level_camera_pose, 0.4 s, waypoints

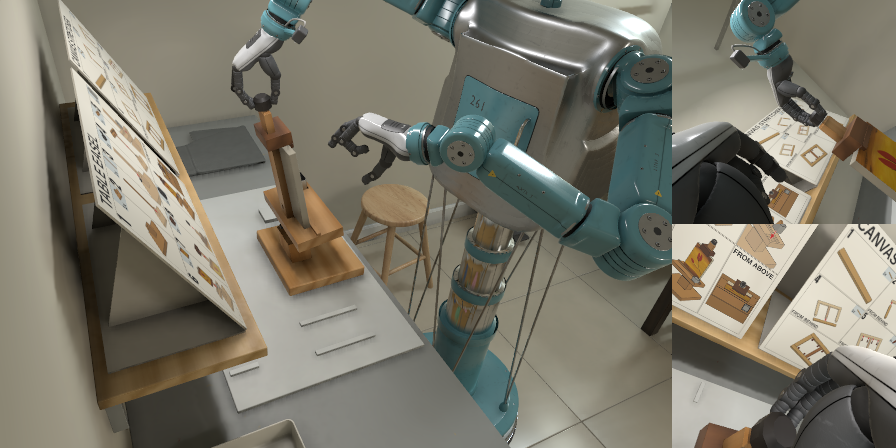R -127 436 989, 18 98 8, -98 18 -2, 29, tips 15 24 124, 21 68 125, 4 69 125. L 49 457 801, -50 82 29, 71 58 -41, 48, tips 15 -4 124, 15 -89 125, 6 -44 74. Camera 895, 3 60 80, 100 -5 0
R468609497518598508402518498029t500500500i500500500m500500500 L512614450450582529571558459048t500500500i500500500m500500500

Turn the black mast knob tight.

R468609497518598508436506577014t502506499i500498500m500499499 L512614450450582529571558459047i501500500m500500501
